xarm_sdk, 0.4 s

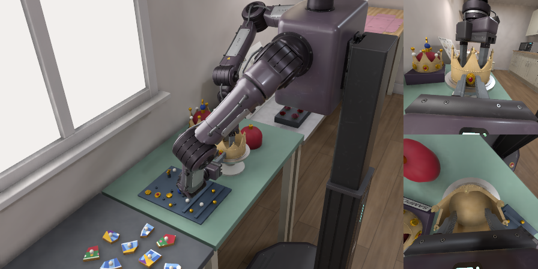R 353 7 120, 1 0 -100, -71 70 -1, 66. L 352 79 109, 0 -100 0, -100 0 0, 21. Base. Camera -295 1084 966, 49 -68 -54, -83 -56 -5
right.set_servo_cartesian([352.6, 7.2, 119.5, -179.7, 0.1, -134.8])
right.set_gripper_position(506)
left.set_servo_cartesian([351.9, 78.7, 108.7, 79.4, -90.0, 10.7])
left.set_gripper_position(161)
base.move(0.0, 0.0, 0.0)

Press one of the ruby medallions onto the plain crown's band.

right.set_servo_cartesian([352.5, 6.6, 119.6, -179.7, 0.1, -134.8])
left.set_servo_cartesian([351.8, 76.9, 109.0, 47.3, -89.9, 42.7])
left.set_gripper_position(215)
base.move(0.1, -0.1, 0.0)
